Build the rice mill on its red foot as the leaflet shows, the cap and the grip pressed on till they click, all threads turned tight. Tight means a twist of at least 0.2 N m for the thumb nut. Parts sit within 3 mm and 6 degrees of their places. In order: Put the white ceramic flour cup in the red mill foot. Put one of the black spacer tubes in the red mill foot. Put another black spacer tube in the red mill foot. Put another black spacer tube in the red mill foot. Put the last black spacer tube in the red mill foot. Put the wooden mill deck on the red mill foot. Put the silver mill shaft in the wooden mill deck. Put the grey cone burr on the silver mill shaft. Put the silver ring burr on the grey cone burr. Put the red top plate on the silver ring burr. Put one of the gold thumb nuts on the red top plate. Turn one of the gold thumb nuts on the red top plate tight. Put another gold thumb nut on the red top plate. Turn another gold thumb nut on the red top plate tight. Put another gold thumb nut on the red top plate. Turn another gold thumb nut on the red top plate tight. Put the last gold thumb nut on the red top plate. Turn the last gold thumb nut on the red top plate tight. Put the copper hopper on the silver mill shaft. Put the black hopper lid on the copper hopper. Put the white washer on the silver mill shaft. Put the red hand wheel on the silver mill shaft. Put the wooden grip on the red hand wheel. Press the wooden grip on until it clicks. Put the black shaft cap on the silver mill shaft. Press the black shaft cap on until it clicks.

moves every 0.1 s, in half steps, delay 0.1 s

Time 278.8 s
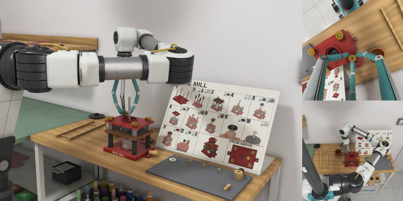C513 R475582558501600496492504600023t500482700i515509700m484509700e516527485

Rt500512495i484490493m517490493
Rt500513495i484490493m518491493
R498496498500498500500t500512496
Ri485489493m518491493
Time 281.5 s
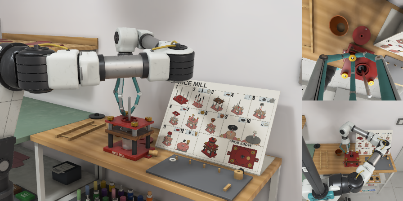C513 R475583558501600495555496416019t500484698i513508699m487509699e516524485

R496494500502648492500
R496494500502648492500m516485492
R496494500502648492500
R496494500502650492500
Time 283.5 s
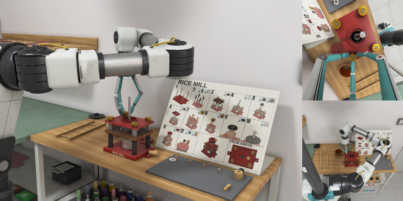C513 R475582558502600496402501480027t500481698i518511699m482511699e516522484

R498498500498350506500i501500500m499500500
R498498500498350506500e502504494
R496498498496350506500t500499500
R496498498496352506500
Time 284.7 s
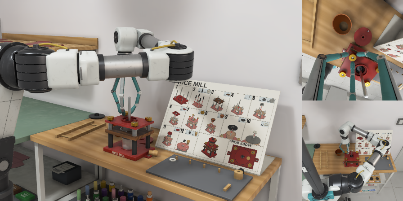C513 R475582558501600495590497456031t500478699i519511699m481511699e516525485

R498498498498352506500e502504494
R496498500498352506500
R496496500496350506500
R496498500496350506500
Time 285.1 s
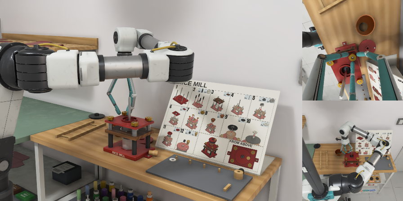C513 R475582558502600495593500536031t500478699i519511699m481511699e516525485

R498498500496350508500
R498498500498352508500t500502500i498499500m502499500e502500492
R498498498498352508500t500504500i496498500m504498500
R496498498498358506500t500504500i496498500
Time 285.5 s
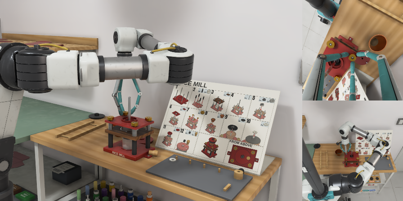C513 R475582558501600495537504593029t500479699i518510699m482510699e516526485

R496496498498396504500t500504500i497498500m503498500
Rt500504499i494496498m506497498
Rt500509497i487492495m514493495
Rt500510496i486491494m515492494
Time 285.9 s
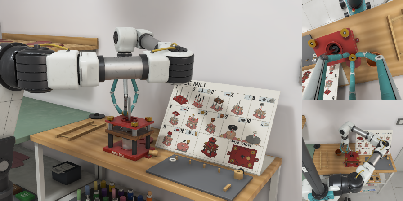C513 R475582558502600495483505598021t500483699i514509699m485508699e516526485

R496498498500498500500t500510497
Rt500510497i487490495
Rm514492495
R498496500500524498500m515491494
R498496500502568496500t500511496i486489494
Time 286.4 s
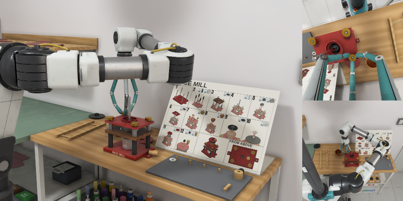C513 R475582558502600495482505598020t500484698i513509699m486508699e516526485

R496496500502610494500m516491494
R496496498502636494500t500512496i484490494m515490494
R496496498502646494500e502498494
R496496498502648494500m515489494
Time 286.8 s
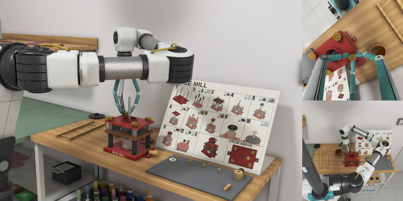C513 R475582558502600495538504592019t500484698i514508699m486509699e516526486

R496496500502648492500t500513496i483489493
R496496500502648492500m516488493
R496496500502650492500t500514495i482488492m517487492e502490492
R496496500504650492500
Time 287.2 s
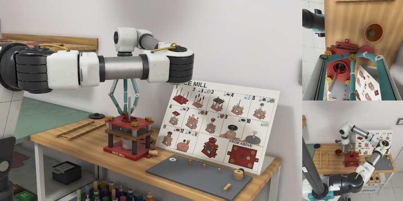C513 R475583558501600495594501535019t500484698i514508699m486508699e516525486

R496496500504650492500
R496498500504650492500
R496496500502650492500
R496496500502650494500
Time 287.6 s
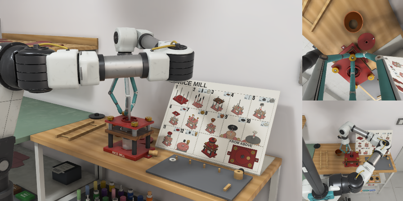C513 R475583558501600495589497454019t500484698i513509699m486508699e516524485

R496496500502648494500e502494492
R498496500502648492500
R498496500502648492500
R496496500502650492500
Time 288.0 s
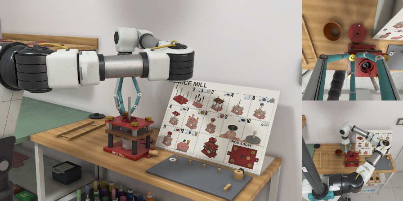C513 R475583558501600495527495404019t500484698i513509699m486509699e516523485

R498496500502650492500
R498496500502650492500t500513496i482488492m517486492
R498496500502650492500e502490492
R498496500502650492500
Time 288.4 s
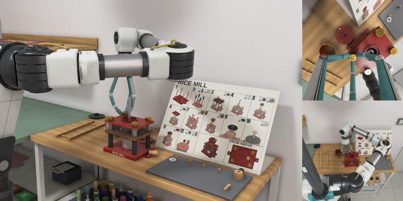C513 R475583558501600495447497415019t500484698i514509699m486508699e516523485

R498496500502650492500
R498496500502650492500
R498496498502648492500
R498496498502648492500
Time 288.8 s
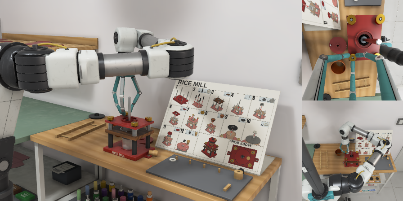C513 R475583558501600495402501482019t500484698i514509699m486508698e516522484

R498496498502650494500t500507498i490494497m508493497e502494492
R498496498502650494500t500501500i500501500m501500500
R498496498502600496500t500499500i501501500m499501500
R496498498500512498500t500499500i501501500m499500500
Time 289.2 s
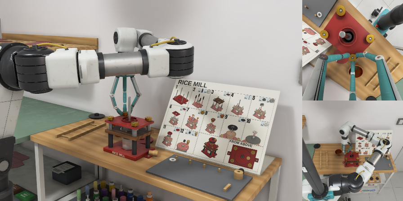C513 R475583558501600495420504559022t500483698i515509699m485510699e516521484

R496498500500428502500t500498500i501501500m498500500
R496498500498378504500e502506496
R496498500498358506500
R496498498498354506500i502500500m499500500
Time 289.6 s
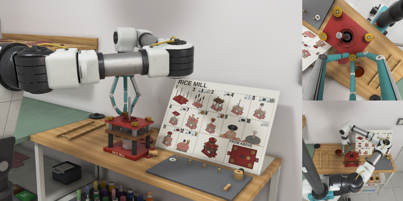C513 R475583558502600496405503531026t500481699i516511699m483510699e516521484

R496498500498352506500
R498498500498352506500t500499500m499500500e502506494
R498498500496350506500t500498500i501501500m498501500
R498498498496350506500t500498501
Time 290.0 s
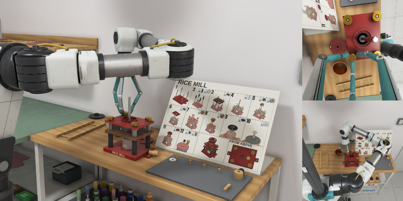C513 R475583558501600496413499451028t500480699i518511699m482510699e516522484

R496498498496350506500t500498501i501500500
R496498498498352506500i501500500
R496498500498352508500e502502494
R496498500498350508500
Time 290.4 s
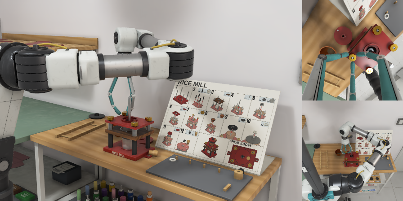C513 R475583558501600495477496403031t500478699i519511699m481511699e516524485

R498496500498350506500
R498496500498350506500
R498498498498352506500
R496498498498352506500
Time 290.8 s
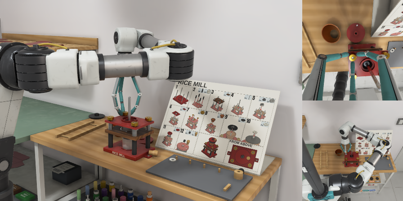C513 R475583558501600495556495417031t500478699i519511699m481511699e516524485

R496498498498352508500
R496498500498350508500e502502494
R498498500496350506500
R498496500498350506500
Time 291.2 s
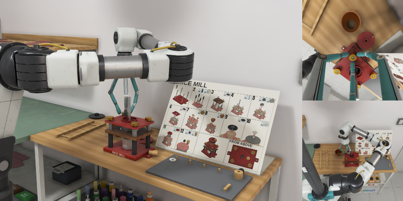C513 R475583558501600495599498485031t500478699i519511699m481511699e516525485

R498498498498350506500
R496498498498352506500
R498498498498352506500
R496496500498352506500
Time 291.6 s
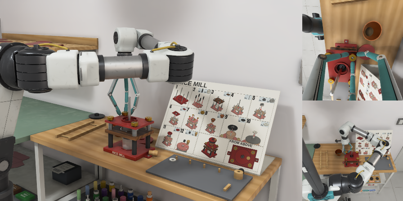C513 R475583558502600495578502563031t500478699i519511699m481511699e516526485

R496496500496350506500t500505500i496498500m503498500e502502496
R496498500496350506500
R498498500496376506500t500505500i496498500m503498500
R498498500498420504500t500502500
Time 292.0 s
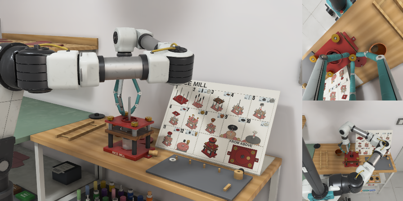C513 R475583558502600495507505600024t500482700i516509699m484510699e516526486

Rt500507497i492495497m508496497
R496498498500486500500t500511496i487491495m514492495
Rt500511496
Ri488491495
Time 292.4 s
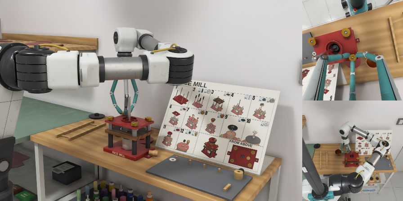C513 R475583558502600495482505598020t500484699i514509699m485508698e516526486

R496496500500508500500t500511496
R496496500502548498500i487490494m513492495
R496498500502592496500
R496498498502628494500t500512496m514491495e502494492
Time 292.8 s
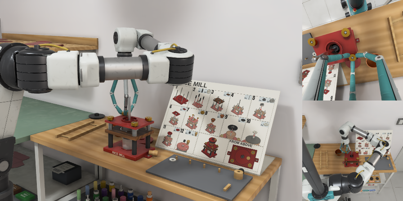C513 R475583558502600495493505600020t500484699i514508699m486509698e516527485

R496496498502644492500i486490494
R496496498502650492500m514490494
R496496500502652492500t500513496i485490494
R496496500504654494500i484489493m515489493
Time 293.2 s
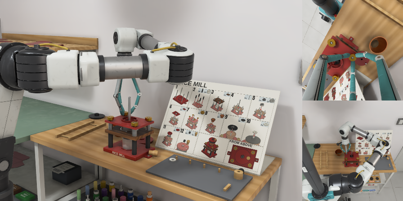C513 R475583558502600495566503575019t500484698i514509699m486509698e516525486

R496496500504654494500t500514496i483488493m517488493
R496496498504654492500t500514495e502494492
R496496498502652492500
R496496500502652492500
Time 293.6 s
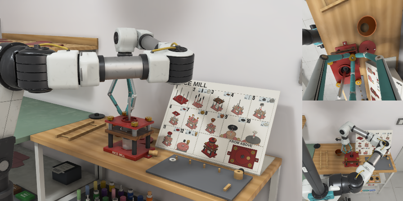C513 R475583558501600495600499500019t500484698i513509699m486509698e516525485

R496498500502652492500
R496498500502652492500m516487493e502496494
R496496500502650492500
R496496500502638494500
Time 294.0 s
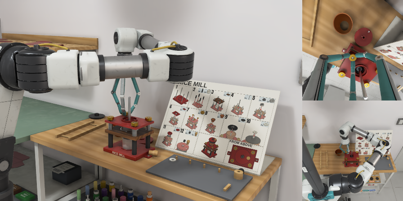C513 R475583558501600495567495426019t500485698i514509699m486509698e516524485

R498496500502622494500
R498496500502610494500t500513496i482487492m516486493
R498496500502604494500e502494492
R496496500502604494500
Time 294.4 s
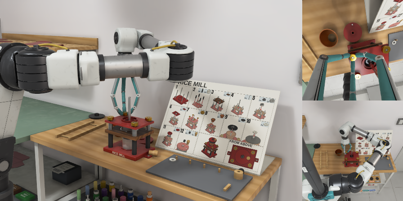C513 R475583558501600495505495400019t500485698i514509699m486509698e516524485

R496496500502602494500
R496496500502602496500
R498496500502602496500
R498496498502602496500
